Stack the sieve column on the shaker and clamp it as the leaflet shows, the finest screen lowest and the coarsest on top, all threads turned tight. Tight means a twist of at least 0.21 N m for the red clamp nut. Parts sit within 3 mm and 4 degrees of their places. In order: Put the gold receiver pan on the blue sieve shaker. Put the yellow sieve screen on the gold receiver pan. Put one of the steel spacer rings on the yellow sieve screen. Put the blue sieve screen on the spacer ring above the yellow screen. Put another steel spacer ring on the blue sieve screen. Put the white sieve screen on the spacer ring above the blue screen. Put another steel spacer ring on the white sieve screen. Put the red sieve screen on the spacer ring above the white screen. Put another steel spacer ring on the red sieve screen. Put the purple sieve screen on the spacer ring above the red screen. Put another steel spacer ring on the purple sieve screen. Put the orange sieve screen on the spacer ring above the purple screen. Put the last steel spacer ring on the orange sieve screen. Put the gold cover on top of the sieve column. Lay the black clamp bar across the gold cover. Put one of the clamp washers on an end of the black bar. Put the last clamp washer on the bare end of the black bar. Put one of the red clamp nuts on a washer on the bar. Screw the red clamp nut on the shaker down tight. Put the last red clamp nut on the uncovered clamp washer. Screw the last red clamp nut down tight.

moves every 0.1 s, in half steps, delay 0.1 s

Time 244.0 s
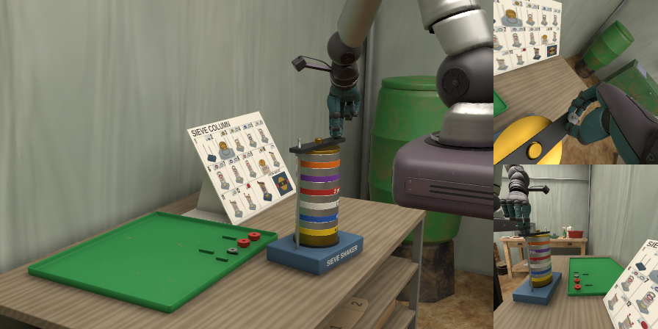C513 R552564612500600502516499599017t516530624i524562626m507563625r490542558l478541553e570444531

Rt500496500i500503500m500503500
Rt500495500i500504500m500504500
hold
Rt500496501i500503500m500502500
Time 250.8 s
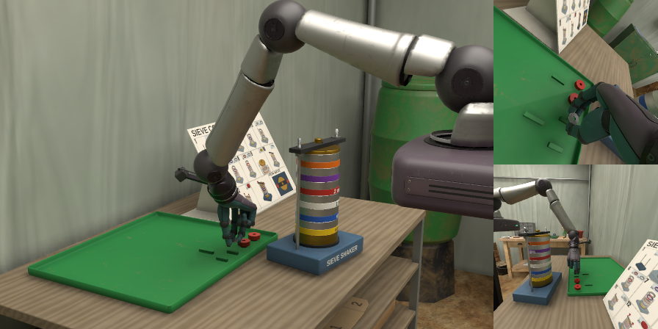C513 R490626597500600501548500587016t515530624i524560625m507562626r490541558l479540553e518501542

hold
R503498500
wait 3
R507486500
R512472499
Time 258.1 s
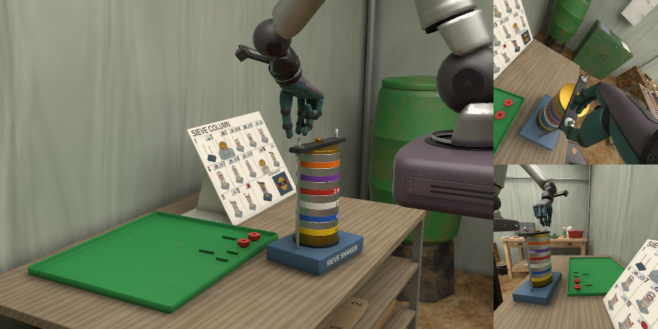C513 R524559584499600505564497576029t515525624i524569626m507569625r490540566l479539559e558446524

R431584559500524500500
R437602557500526500500e397594569
R447614552501526502500e404602569
R456620548501528502500
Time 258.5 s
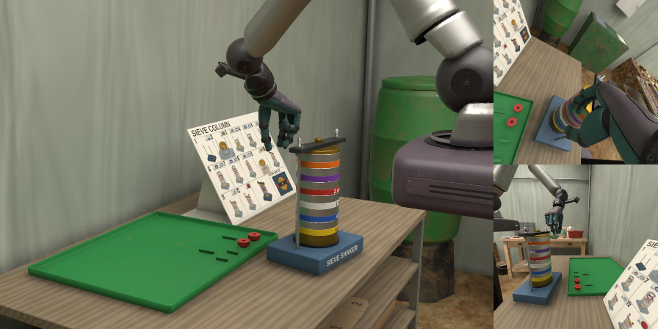C513 R514569592500600505572497569029t515525624i524569626m507569625r490540566l479539559e545456531

R461622544501528502500
R465620541501526502500
R470606537500520500500
R475590531
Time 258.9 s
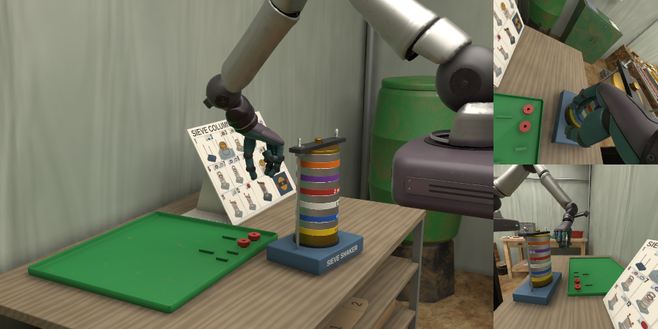C513 R506591600501600506583496556029t515525624i524569626m507569625r490540566l479539559e530477542

R481564522
R490544513501502502500
R495524506
hold
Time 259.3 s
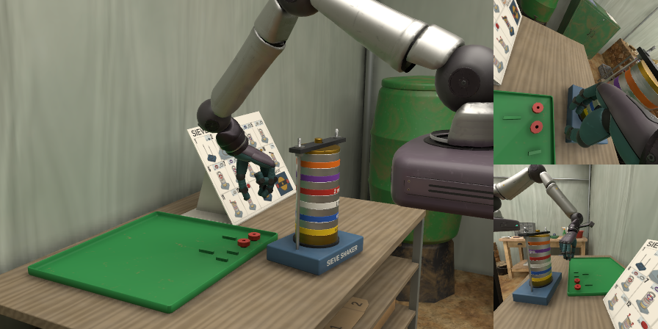C513 R503602604501600506585496553029t515525624i524569626m507569625r490540566l479539559e526486545

hold
hold
hold
R503504500
R503516500e503520508
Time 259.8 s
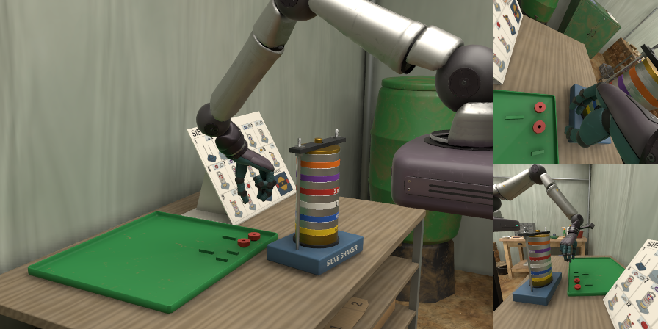C513 R503603604500600506585497553029t515525624i524569626m507569625r490540566l479539559e526487545

R503536500e503538508
R502554499e502556506
R502562499e498564504
R502562499e497564502
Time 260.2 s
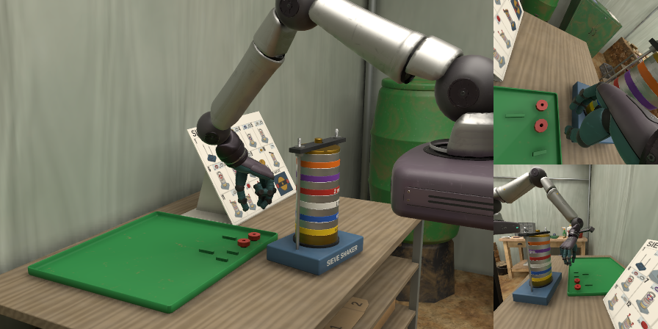C513 R503610604501600506585496553029t515525624i524569626m507569625r490540566l479539559e526494546

R503554500e498558501
R503540500e502546499
hold
hold
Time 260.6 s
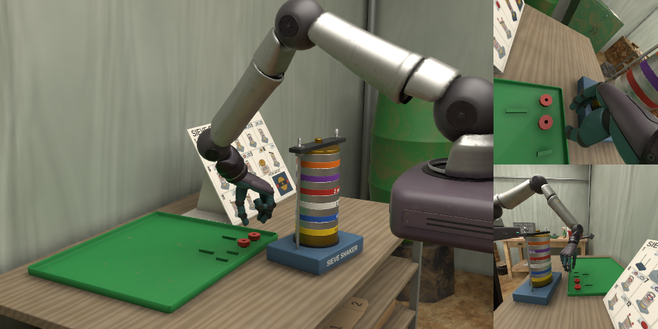C513 R503617604500600506585497553029t515525624i524569626m507569625r490540566l479539559e526500546

hold
hold
R496504505500502500500t500495500i500505500m500505500
R492508509498508501500t500492500i500508500m500509500
R487514512496520501500
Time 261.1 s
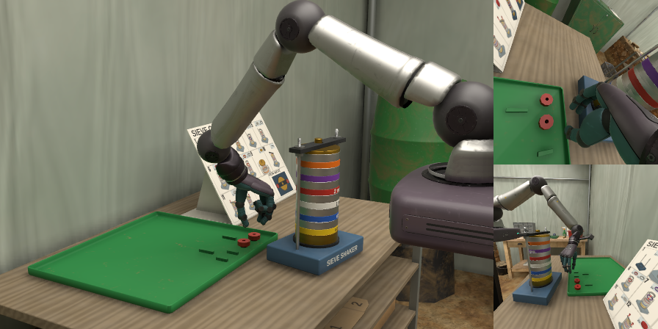C513 R502618605500600506585497552035t515522624i524572626m507572625r490540566l479539559e526503547

R486518515496532501500
R485522516494540502500
R486524515494542502500
R485528514494540502500
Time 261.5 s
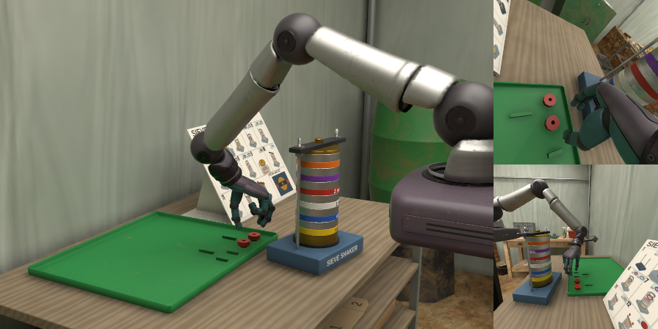C513 R500621607501600503593498537045t515517624i524577626m507578625r490540566l479539559e525511551

R486530515494534502500
R485528514496524501500
R490524513
R493514508
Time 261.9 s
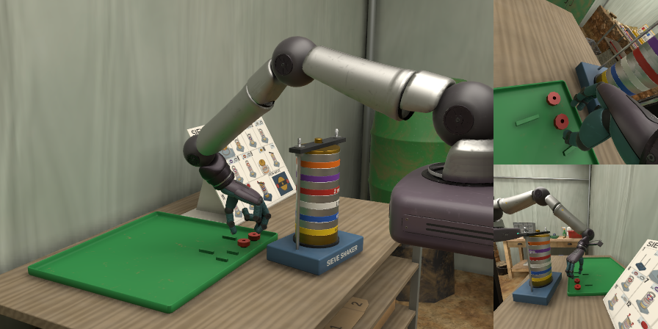C513 R497626609501600500598499520046t515517624i524577626m507578625r490540566l479539559e524522555

hold
hold
hold
hold
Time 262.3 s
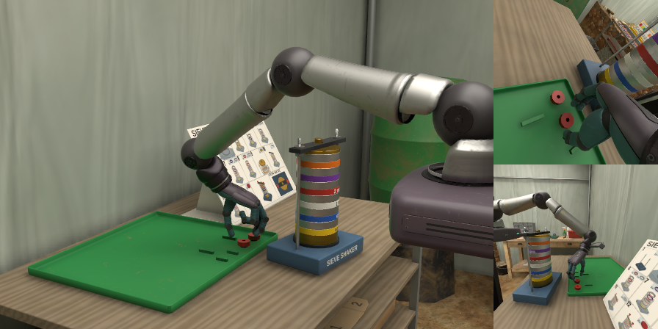C513 R496627610501600500598499519046t515517624i524577626m507578625r490540566l479539559e524524556

R502502499501492502500
R502502499501484502500
R503504500500474500500
R503508500500466500500
R503514500500466500500
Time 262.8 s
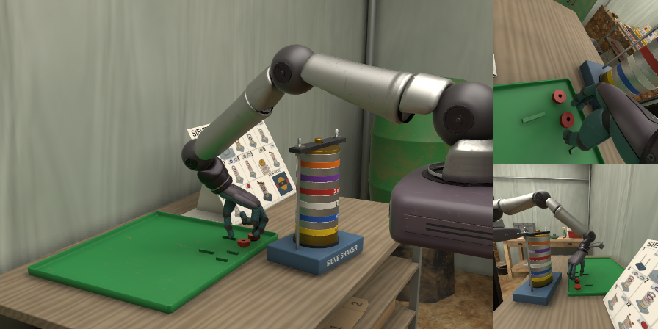C513 R496627610500600500597500525046t515517624i524577626m507578625r490540566l479539559e524522555

R503520500500470500500
R502526499500480500500
R502526499500488500500
R502520499
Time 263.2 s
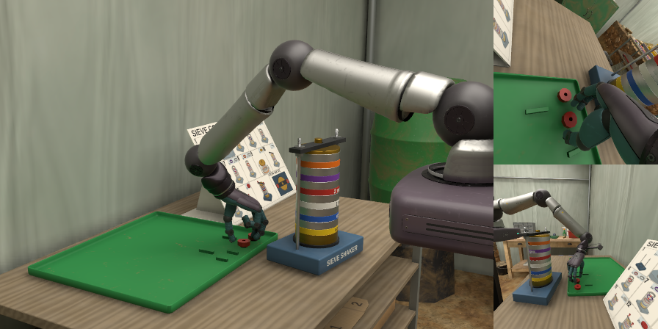C513 R496631610500600500591500542046t515517624i524577626m507578625r490540566l479539559e523521553

hold
hold
hold
Rt500506500i500494500m500495500
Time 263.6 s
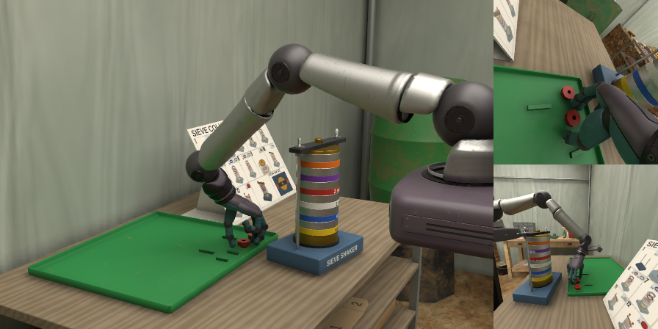C513 R496633610500600500590500543046t515517624i524577626m507578625r490540566l479539559e523522553

hold
Ri500494500m500495500
Rt500504500i500494500m500495500
Ri500494500m500495500
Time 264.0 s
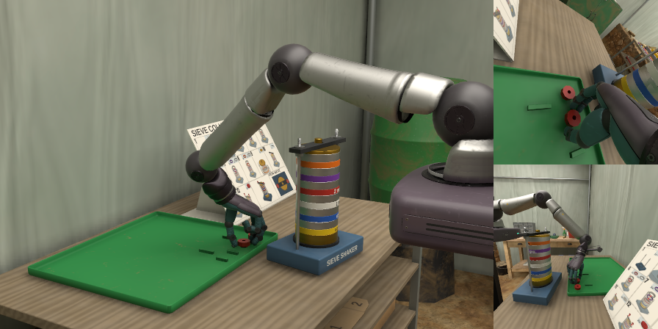C513 R496633610500600500590500543034t515522624i524570626m507572625r490540566l479539559e523522553

Rt500503500i500494500m500495500
Rt500503500i500493500m500495500
Rt500499500i500499499m500495500
Rm500495500
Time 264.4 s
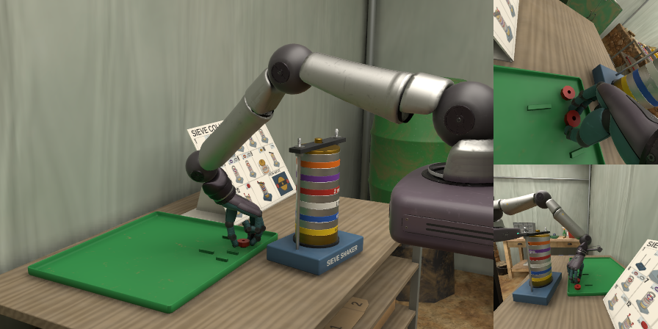C513 R496633610500600500590500543026t515523625i524564626m507565625r490540566l479539559e523522553

Rt500501500i499498499m500499500
Rt501509498i499494499m500498498r500500499
Rt501515497i499491499m499496498r500500497l501500498
R502496499
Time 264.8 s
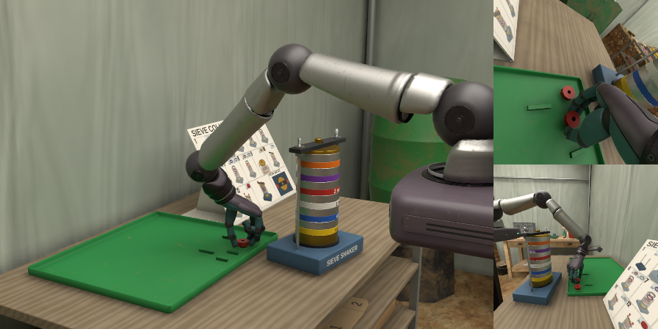C513 R496633610500600500590500543024t515524624i524563626m506564625r490540565l479539559e523522553

R502488499i499492498r500500497l501500497
R503478500t501513497r500500497e506488505
R503464500i498491497m500495498l500500497
R503460500t502514497r500500497
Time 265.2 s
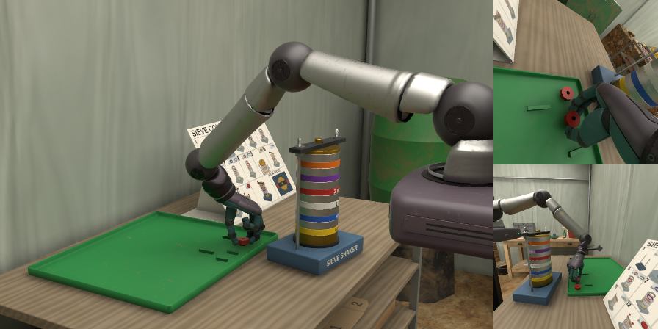C513 R496630610500600500590500543024t514525624i524563626m506563625r491540561l479539555e524520553

R502464499l500501498
R502474499r499500497l500501498
Rt502515496i499491497r499501498
Ri499490497r500501498l500501498
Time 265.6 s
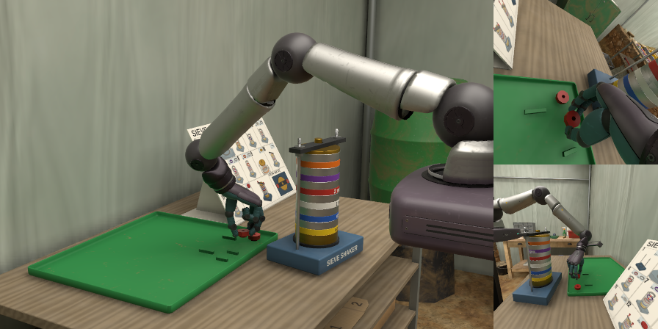C513 R496626610500600500590500543023t514525624i524563626m506563625r490540558l479540553e524516553

hold
Rt502515496r500501499l500501499
Rt502516496m500495498l500501499
hold
R502488499t502517496i498489496r499501499
R503472500500496500500m500494498
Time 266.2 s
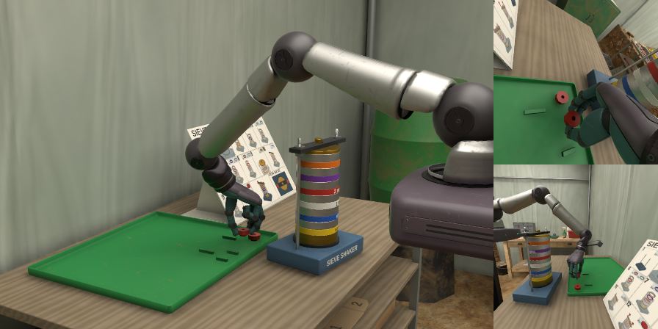C513 R496626610500600500590500543023t514525624i525563626m506563625r490542557l478541551e524516553

R503452500500488500500r500502499
R504436499500476500500t503517496
R504430499501466502500
R507432500501458502500
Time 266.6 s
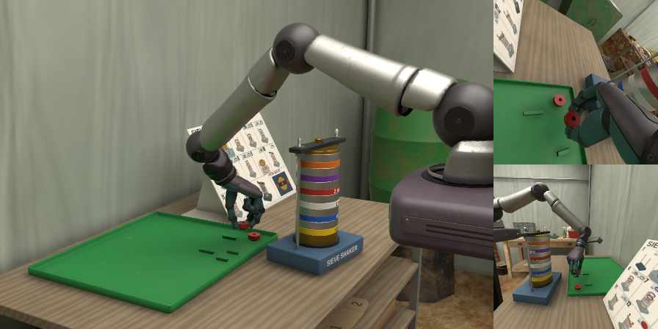C513 R497618610500600500587500550023t514525624i525563625m506563625r490543556l478541551e526507550

R507440500500454500500
R507446500500450500500e528430481
R507452500500450500500e530436483
R509454498501448502500e532436483
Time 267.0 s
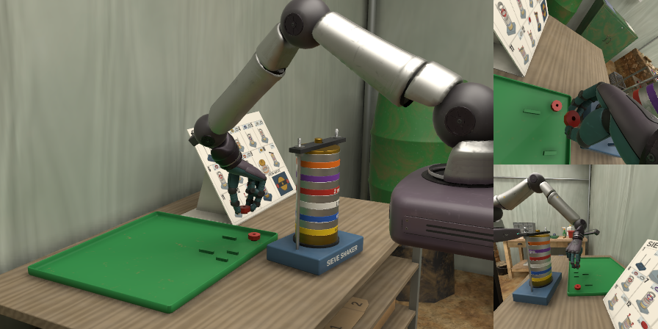C513 R497610610500600500574500568023t515525624i525563625m506563625r490543556l478541551e529498547

R510456500503450500500
R510454500501450502500
R512454499501450502500
R512454499501448502500
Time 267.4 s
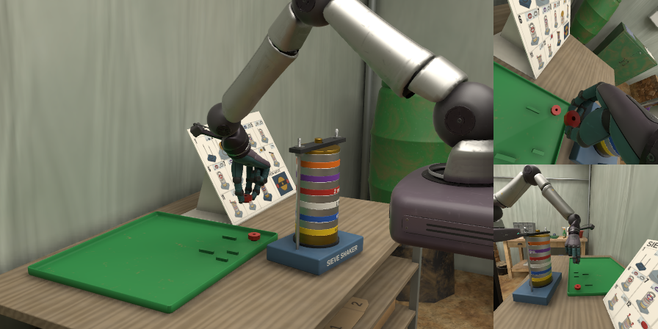C513 R498603610499600501552500586023t515525624i525563625m506563625r490543556l478541551e534488544

R513456500500448500500
R513456500500450500500i497488496m500495498
R514456499500450500500
R514456499501450502500
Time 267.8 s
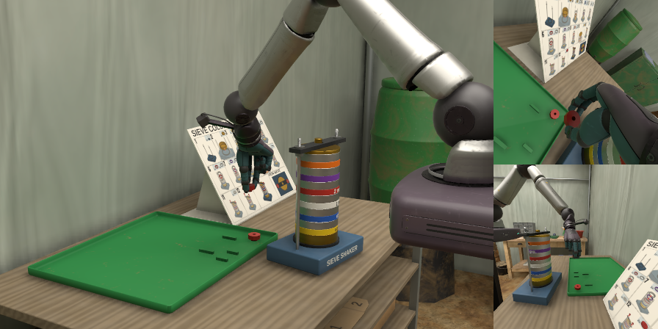C513 R500596610499600501526500597023t515525624i524563625m506563625r490543556l478541551e541480542

R517456500501448502500
R518458501501448502500e557460500
R520458500501448502500e562462503
R520458500501450502500
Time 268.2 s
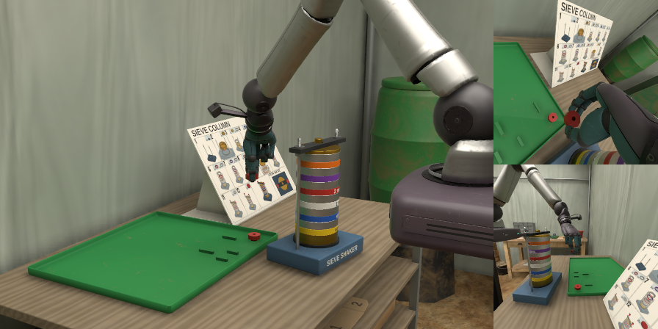C513 R502589610498600501498499600023t515525624i524563625m506563625r490543556l478541551e549472540

R521458502501450502500
R523460500500450503500
R526462501498450501500
R526462501498450501500
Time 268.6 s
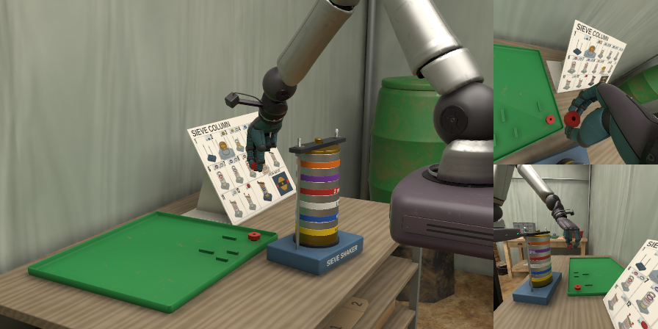C513 R505582611497600500467499594023t515525624i524563625m506563625r490543556l478541551e563466543

R526462501500448500500
R527462502501448502500
R528462501501448502500
R531464502500448503500
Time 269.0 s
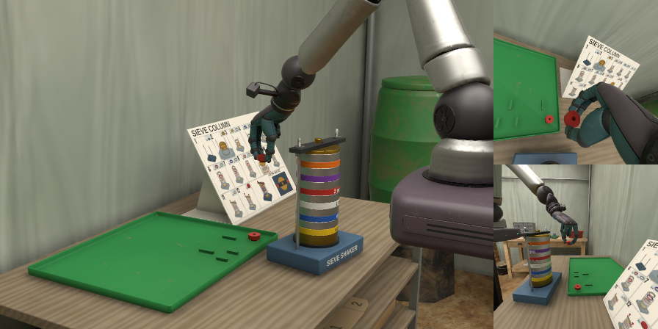C513 R509577611497600499442499581023t515525624i524563625m506563625r490543556l478541551e582465551

R534464502500448503500
R534464502500448503500
R535464504500448503500
R535464504500448503500m500496499
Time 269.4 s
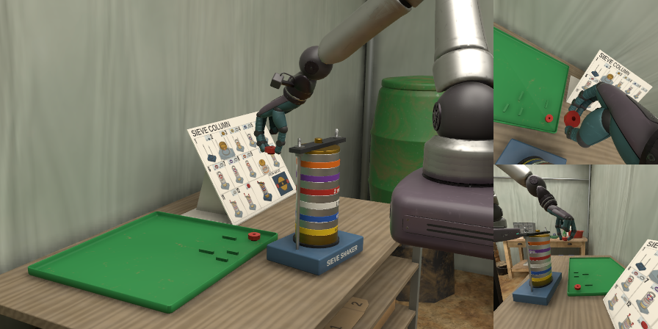C513 R514572611498600498422499562023t515525624i524563625m506563625r490543556l478541551e605473561

R537466503500448503500e627594553
R538468501500448503500e609596546
R538470501500448503500e593596541
R538472501500448503500e575590534
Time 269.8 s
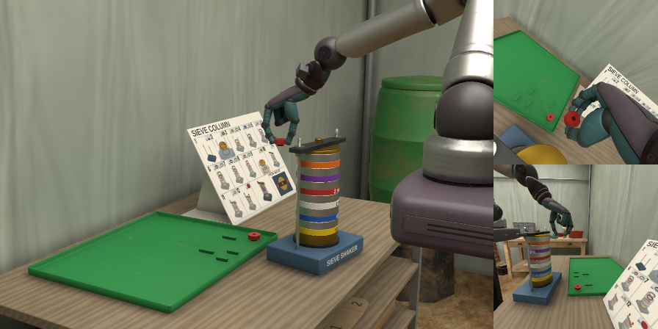C513 R520567611497600497407499538023t515525624i524563625m506563625r490543556l478541551e624487569

R538474501501448502500e557584530
R537476500500448500500e544576525
R537476500500448500500
R538478501498450501500
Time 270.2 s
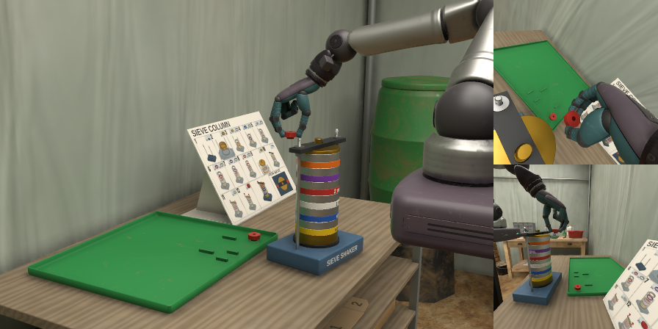C513 R526563612498600496401498510023t515525624i524563625m506563625r490543556l478541551e632500573

R540478500498450501500
R540480500498448501500
R540480500500448500500
R540480500499448498500
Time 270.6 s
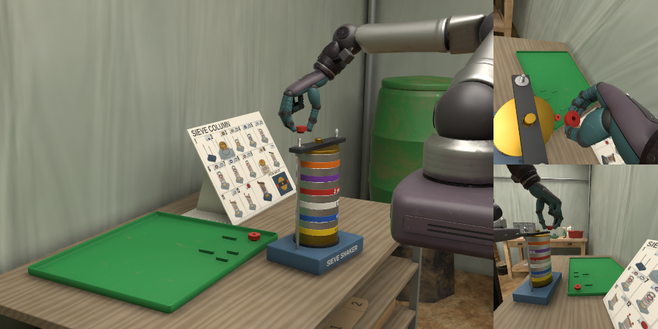C513 R532560613498600495402497482023t515525624i524563625m506563625r490543556l478541551e634507576

R544478499499448498500
R552476499499450498500
R560472500500454500500e499520508
R570468500498462501500
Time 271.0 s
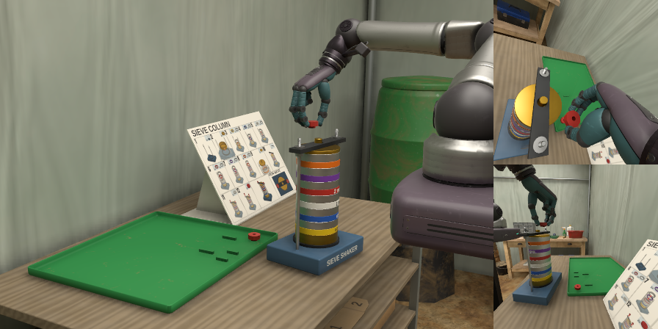C513 R538557613500600495409498459023t515525624i524563625m506563625r490543556l478541551e633510578

R568472501497472500500
R558478501
R539486499
R520492497502498499500
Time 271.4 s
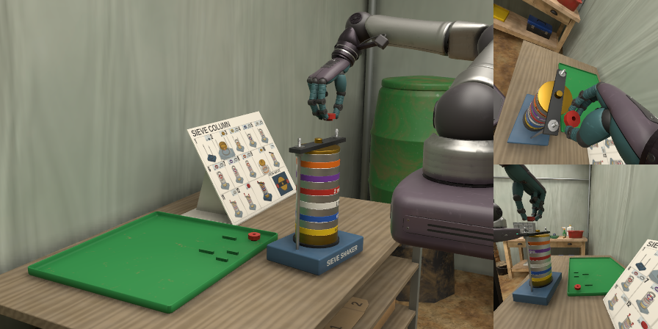C513 R550553614501600494418497443023t515525624i524563625m506563625r490543556l478541551e635512577

hold
hold
hold
hold
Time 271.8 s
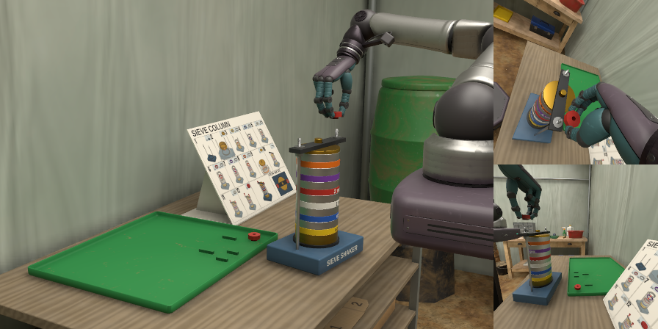C513 R551552614501600494418498443023t515525624i524563625m506563625r490543556l478541551e636511577

R500498497
hold
R499496496
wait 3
R501506492
R503514488501500502500
